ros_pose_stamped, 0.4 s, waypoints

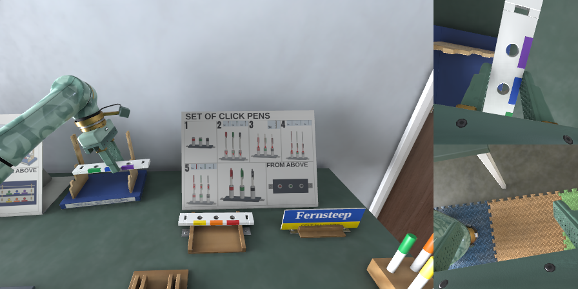R 421 -437 141, 35 24 -91, 57 -82 0, 110. L 526 534 143, 15 -21 -97, -81 -59 1, 35. Base. Head 28 27. Camera 230 44 456, 78 43 -45, 48 -88 0
right_pose: {position: {x: 0.4211, y: -0.4369, z: 0.1411}, orientation: {x: -0.931, y: -0.294, z: -0.207, w: 0.063}}
right_gripper: {position: 0.1100}
left_pose: {position: {x: 0.5262, y: 0.5337, z: 0.1431}, orientation: {x: 0.884, y: -0.449, z: 0.115, w: 0.061}}
left_gripper: {position: 0.0354}
base: {forward: 0.0000, left: 0.0000, turn_left: 0.000}
head: {pan: 0.497, tilt: 0.467}

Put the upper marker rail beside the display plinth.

right_pose: {position: {x: 0.4211, y: -0.4369, z: 0.1411}, orientation: {x: -0.933, y: -0.294, z: -0.200, w: 0.060}}
left_pose: {position: {x: 0.5244, y: 0.6003, z: 0.1519}, orientation: {x: 0.890, y: -0.438, z: 0.116, w: 0.054}}
left_gripper: {position: 0.0000}
base: {forward: 0.0001, left: -0.0001, turn_left: 0.000}
